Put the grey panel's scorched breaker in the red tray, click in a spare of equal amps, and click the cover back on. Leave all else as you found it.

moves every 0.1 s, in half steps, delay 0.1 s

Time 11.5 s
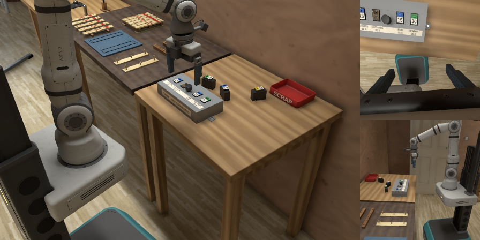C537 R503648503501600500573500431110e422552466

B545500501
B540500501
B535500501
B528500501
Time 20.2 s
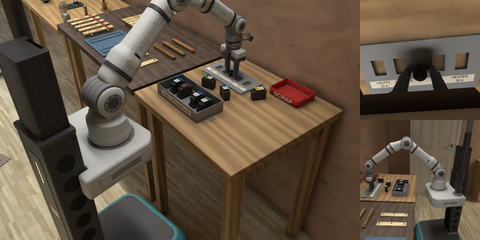C537 R552696589500600500558500419041e493588535

hold
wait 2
R499486497
R499470497500500500497
R496444495
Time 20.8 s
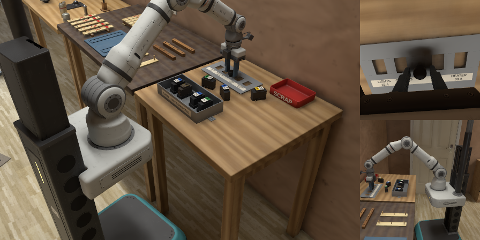C537 R552694589500600500558500419041e493588535

R487426490
R462424473
R439436458
R425460447
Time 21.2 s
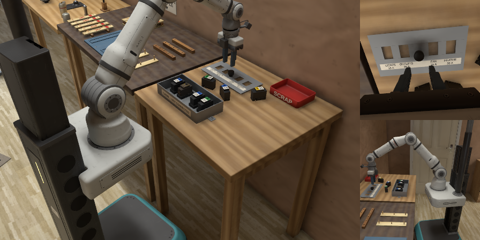C537 R544678583500600501558500419038e483575527

R417484440
R413496438
R412498437
R412500437
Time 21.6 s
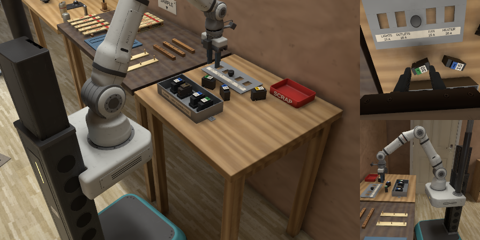C537 R525675570500600501558500419038e470564516

R413502435499498502500
R413506438
R417512440
R435536453
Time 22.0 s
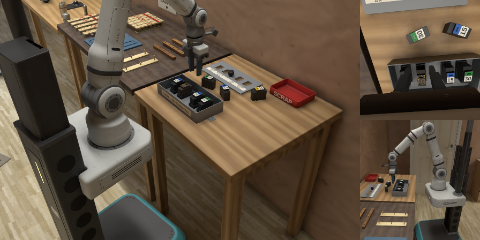C537 R506677556500600501559500419038e457557506

R458556469
R480558486
R493546496
R498534499
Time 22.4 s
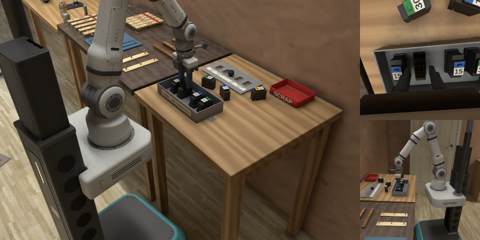C537 R501687552500600500559500419038e458557507

R502526501
R500514500
hold
hold
